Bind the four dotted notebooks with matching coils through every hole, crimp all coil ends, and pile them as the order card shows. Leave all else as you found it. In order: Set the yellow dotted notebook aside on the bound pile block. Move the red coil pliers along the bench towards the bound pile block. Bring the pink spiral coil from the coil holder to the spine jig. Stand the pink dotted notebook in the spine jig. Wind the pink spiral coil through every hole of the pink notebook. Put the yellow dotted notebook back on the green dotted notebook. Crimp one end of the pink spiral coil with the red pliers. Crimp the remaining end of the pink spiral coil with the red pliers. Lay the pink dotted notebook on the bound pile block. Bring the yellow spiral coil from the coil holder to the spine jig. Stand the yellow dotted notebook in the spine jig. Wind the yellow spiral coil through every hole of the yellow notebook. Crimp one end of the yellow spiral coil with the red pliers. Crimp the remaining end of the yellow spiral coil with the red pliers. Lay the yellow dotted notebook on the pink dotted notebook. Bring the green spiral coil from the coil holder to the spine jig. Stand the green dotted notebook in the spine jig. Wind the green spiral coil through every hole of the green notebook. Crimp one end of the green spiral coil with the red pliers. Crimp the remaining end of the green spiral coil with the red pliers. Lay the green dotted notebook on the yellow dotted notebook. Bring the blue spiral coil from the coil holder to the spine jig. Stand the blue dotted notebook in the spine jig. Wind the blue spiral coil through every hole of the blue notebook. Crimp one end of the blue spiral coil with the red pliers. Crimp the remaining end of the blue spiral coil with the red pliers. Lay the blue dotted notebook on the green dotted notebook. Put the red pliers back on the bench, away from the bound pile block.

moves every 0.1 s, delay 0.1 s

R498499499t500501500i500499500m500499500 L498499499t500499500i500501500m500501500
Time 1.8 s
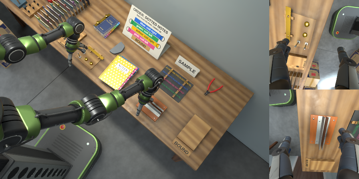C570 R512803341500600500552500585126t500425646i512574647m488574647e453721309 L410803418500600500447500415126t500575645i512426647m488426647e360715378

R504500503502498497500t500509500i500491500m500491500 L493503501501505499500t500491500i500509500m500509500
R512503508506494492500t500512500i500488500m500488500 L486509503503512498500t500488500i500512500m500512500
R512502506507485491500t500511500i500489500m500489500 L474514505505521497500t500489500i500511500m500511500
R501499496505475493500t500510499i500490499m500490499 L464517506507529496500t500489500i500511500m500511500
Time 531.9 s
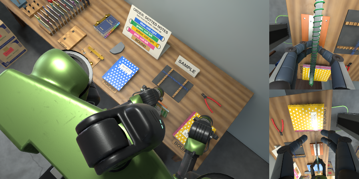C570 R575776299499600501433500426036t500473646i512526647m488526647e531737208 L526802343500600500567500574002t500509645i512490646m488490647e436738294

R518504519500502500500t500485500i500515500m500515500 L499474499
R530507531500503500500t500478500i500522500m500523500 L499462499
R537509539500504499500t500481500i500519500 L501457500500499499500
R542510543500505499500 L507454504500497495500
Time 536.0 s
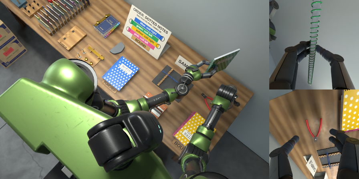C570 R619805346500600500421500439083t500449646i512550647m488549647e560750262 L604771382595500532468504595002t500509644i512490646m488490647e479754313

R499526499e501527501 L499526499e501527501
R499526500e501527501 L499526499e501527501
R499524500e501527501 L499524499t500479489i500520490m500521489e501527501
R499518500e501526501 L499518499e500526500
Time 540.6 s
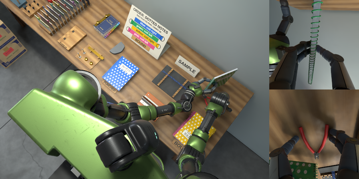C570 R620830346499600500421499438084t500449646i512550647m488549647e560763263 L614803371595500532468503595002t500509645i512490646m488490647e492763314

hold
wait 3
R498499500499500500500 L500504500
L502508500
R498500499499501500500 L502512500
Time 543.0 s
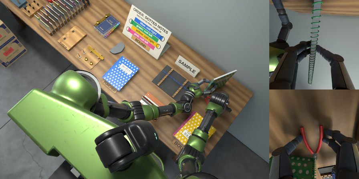C570 R619830346499600499421498439045t500467644i512532646m488528646e560763263 L614807371595500532468503595002t500509645i512490646m488490647e497761315

Rt500511498i500488498m500485497
Rt500508499i500489499m500485497
Rt500509499
Rt500511498
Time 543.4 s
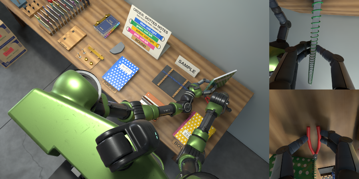C570 R619830346499600498421498439031t500474643i512523645m488522645e560763263 L614807371595500532468503595002t500509645i512490646m488490647e496761315

Rt500513497i500492498m500488497 Lm500522488
Ri500491498
hold
Rt500509498i500494498m500491498
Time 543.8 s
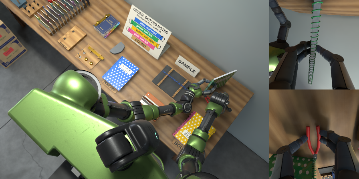C570 R619830346499600498421498439030t500475644i512523645m488522646e560763263 L614807371595500532468503595002t500510645i512490646m488491646e496761315

Rt500503499i500498499m500497499
Rt500499500i500501500m500501500
Rt500498500i500502500m500502500
Rt500497500i500503500m500503500
Rt500495500i500505500m500505500
Rt500484501i500516500m500517500
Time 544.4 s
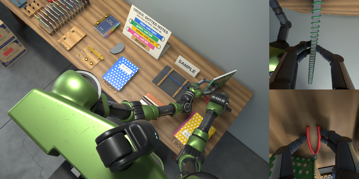C570 R619830346499600498421498439038t500471644i512527646m488526646e560763263 L614807371595500532468503595002t500510645i512490646m488491646e496761315

Rt500473501i500527500m500525500
Rt500471499i500529499m500521500
Rt500476498i500518499
Rt500489499i500503500
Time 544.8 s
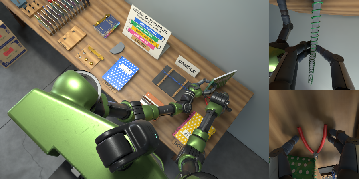C570 R619830346499600498421498439093t500441644i512555646m488548646e560763263 L614807371595500532468503595002t500510645i512490646m488491646e496761315

Rt500505501i500496501
Rt500511502i500495501
hold
Rt500506500i500498500
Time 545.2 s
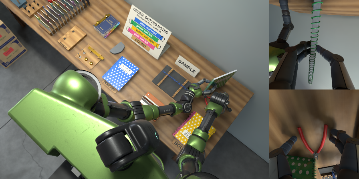C570 R619830346499600499421498439087t500446645i512551647m488550646e560763263 L614807371595500532468503595002t500510645i512490646m488491646e496761315

Rt500504500
hold
Rt500502500
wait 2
L499490499
L499483499t500481491i500520490
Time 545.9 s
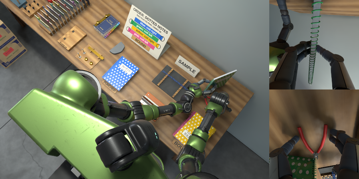C570 R619830346499600499421498439083t500449645i512550646m488550646e560763263 L614807371595500532468503595002t500510645i512490646m488491646e496761315

L499483499
Rt500501501
hold
L499498500
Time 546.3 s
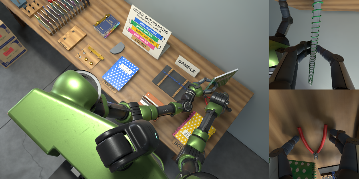C570 R619829346499600499421498439083t500449645i512550646m488550646e560763263 L614803371595500532468503595002t500510645i512491646m488491646e493763314

hold
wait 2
Rt500499500 L496497502492500497500
L492495506483500494500
L487492511470500490500
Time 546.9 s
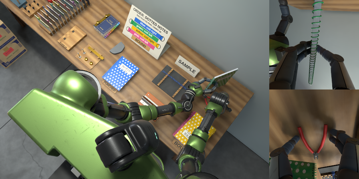C570 R619829346499600499421499439083t500450646i512550646m488550646e560763263 L614803372595501532468511594002t500510645i512491646m488491646e492763314

L485489513462500487500
L485489513456500485500
L487490511455500484500
L490492509454500483500
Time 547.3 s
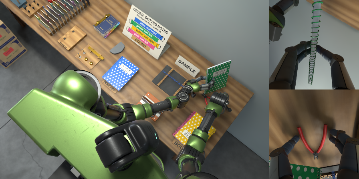C570 R619829346499600499421498439083t500449646i512550646m488550646e560763263 L609800377594501533473557578002t500510645i512491646m488491646e483766314

Rt500499499 L492494507454500483500
L493495507452501483500
L494496506450501483500
L495496505448501482500
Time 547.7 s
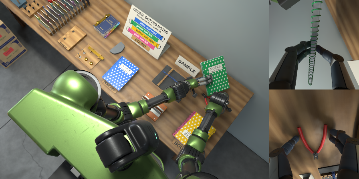C570 R619830346499600499421498439084t500449645i512550646m488550646e560763263 L606799379595500533487592536002t500510645i512491646m488491646e480767315

L498497501446501481500
L500498498445501481500
L503499494445501481500
L505499492446500481500
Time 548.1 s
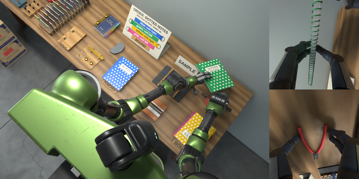C570 R619830346499600499421498439084t500449645i512550646m488550646e560763263 L606799379595500532508596475002t500510645i512491646m488491646e481766319

Rt500500501 L506500490446500481500
L507500488446500481500
L508501485445501481500
L511500482447501482500
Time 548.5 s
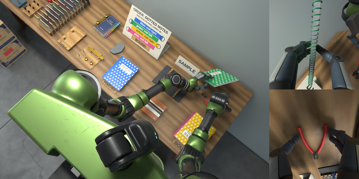C570 R619829346499600499421498439084t500449646i512550646m488550646e560763263 L609799376595500533526560424002t500510645i512491646m488491646e484765322

L511500481452501483500
L511500482460500486500
L509504485471500490500
L506506489482500494500
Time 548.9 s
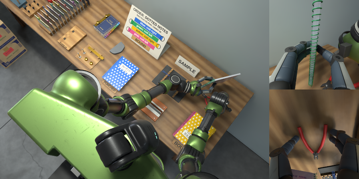C570 R619829346499600499421498439084t500449646i512550646m488550646e560763263 L613800370595500532532512406002t500510645i512491646m488491646e488763324

L503505493
L501502496497500498500
hold
hold
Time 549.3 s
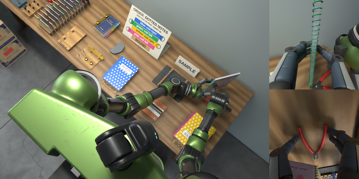C570 R619829346499600499421498439084t500449646i512550646m488550646e560763263 L614802368595500532532503405002t500510645i512491646m488491646e490762325

hold
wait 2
R500500500 L501503500
R500500501 L502506501
Rt500499499 L503510501
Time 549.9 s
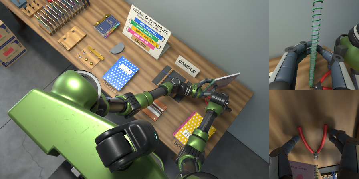C570 R619829346499600499421498439084t500449646i512550646m488550646e560763263 L614802369595500532532503405002t500510645i512491646m488491646e491761326

L502511500
R500500500500499501500 L501511500
L499510499
hold
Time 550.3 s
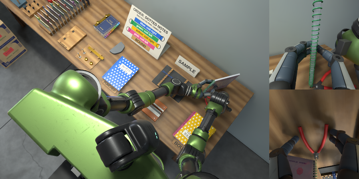C570 R620830346498600499421498439084t500449645i512550646m488550646e561763263 L615807369595500532532503405002t500510645i512491646m488491646e495759328

hold
L499500499
Rt500500501
hold
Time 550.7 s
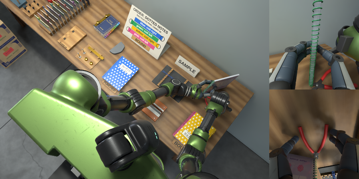C570 R620830346498600499421498439084t500448645i512550646m488550646e561763263 L615808369595500532532503405002t500510645i512491646m488491646e496758329

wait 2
Rt500504500i500495500m500495500
Rt500512500i500488500m500487500
Ri500488500 Lt500480490m500520489
Rt500512500i500488500m500488500
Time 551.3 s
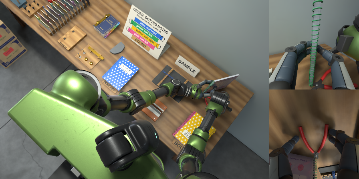C570 R620829346499600499421498439072t500454646i512544646m488543646e561763263 L615808369595500532532503405002t500510645i512491646m488491646e496758329

Rm500488500
Rt500498500i500502500m500488500
Rm500488500
Rt500505500i500497500m500501500
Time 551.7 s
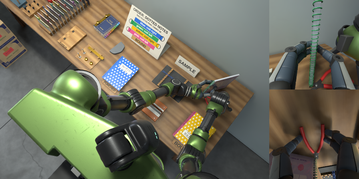C570 R620829346499600499421498439057t500459646i512538647m488530647e561763263 L615807369595500532532503405002t500510645i512491646m488491646e496758329

Rt500513498i500490499m500500499
Rt500520496i500484498m500497498 L499499500
Ri500487498m500491498
Rt500514498i500487498m500485497
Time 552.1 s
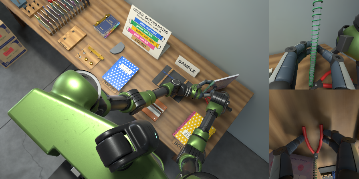C570 R620830346498600499421498439040t500471643i512529645m488528646e561763263 L615808369595500532532503405002t500510645i512491646m488491646e496758329

Rt500509499i500488498m500484497
Rt500509499m500485497
Rt500511498i500490498
Rt500513497
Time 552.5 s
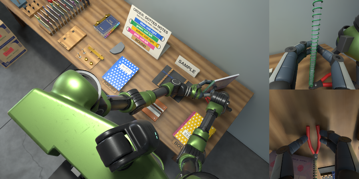C570 R620830346498600499421498439030t500474644i512522645m488521646e561763263 L615808369595500532532503405002t500510645i512491646m488491646e496758329

hold
hold
Rt500506499i500495499m500493499
Rt500499500i500499500m500499500
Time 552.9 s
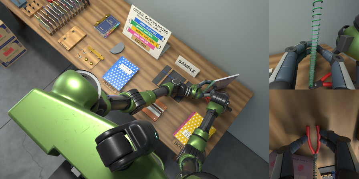C570 R620830346498600499421498439030t500474644i512522646m488522646e561763263 L615808369595500532532503405002t500510645i512491646m488491646e496758329

Rt500498500i500501500m500501500
Rt500497500i500503500m500502500
Rt500496500i500504500m500504500
Rt500491501i500509500m500511500
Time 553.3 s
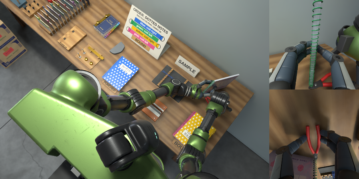C570 R620830346498600499421498439036t500471644i512525646m488525646e561763263 L615808369595500532532503405002t500510645i512491646m488491646e496758329

Rt500480501i500517501m500522500
Rt500471500i500525500m500524500
Rt500472499i500524500m500517500
Rt500478498i500512500
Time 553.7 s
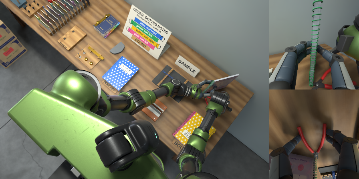C570 R620830346498600499421498439085t500445645i512548647m488547647e561763263 L615808369595500532532503405002t500510645i512491646m488491646e496758329

Rt500488498i500503500
Rt500504501i500498500
Rt500508502
Rt500509502i500498500
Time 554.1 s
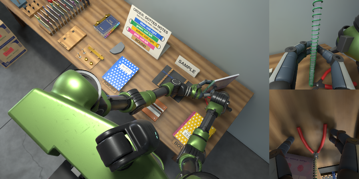C570 R620830346498600499421498439094t500440645i512551647m488550647e561763263 L615808369595500532532503405002t500510645i512491646m488491646e496758329

Rt500507501
hold
Rt500505500 Li500521489m500520490
Rt500501500
Rt500501500i500499500m500499500
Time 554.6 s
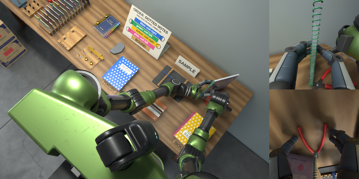C570 R620830346498600499421498439087t500445645i512550647m488550647e561763263 L615808369595500532532503405002t500510645i512491646m488491646e496758329

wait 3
Rt500501500 L499494499
L499490499
L499486499
L499486499
